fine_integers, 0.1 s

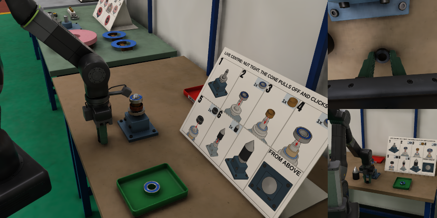R 327 -195 15, 0 0 -100, -39 -92 0, 29. Base. Camera -135 -875 595, 63 58 -51, 68 -74 0
32742,-19456,1479,30785,-6192,72,2867,0,0,0

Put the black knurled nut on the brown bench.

32761,-19475,1372,30804,-6188,34,4467,18,5,-6
